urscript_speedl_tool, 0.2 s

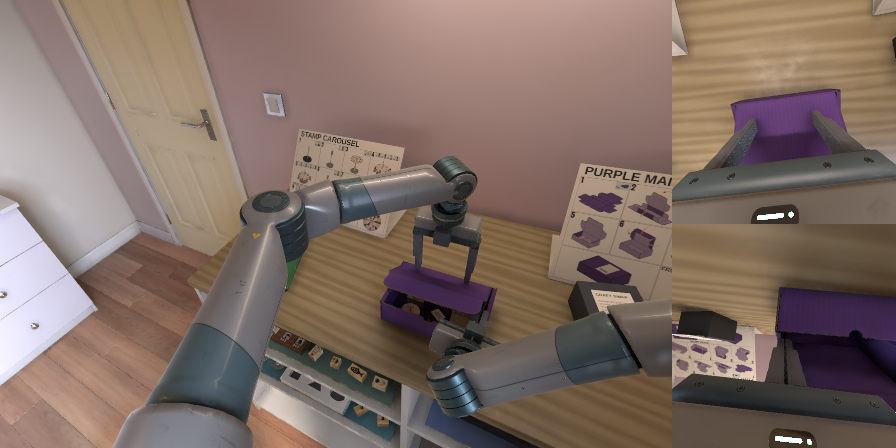R 245 664 480, 45 43 78, -85 -6 52, 2. L 187 632 594, 3 100 6, 88 1 -48, 103. Base. Camera 755, -6 62 78, 99 10 0

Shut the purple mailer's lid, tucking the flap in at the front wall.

speedl(in_tool([0.000, 0.003, -0.003, 0.00, 0.00, 0.00]), a=5) # right
rq_move(255) # right
speedl(in_tool([-0.003, -0.003, 0.003, -0.01, -0.01, 0.00]), a=5) # left
rq_move(49) # left
set_base([0.000, 0.000, 0.00])
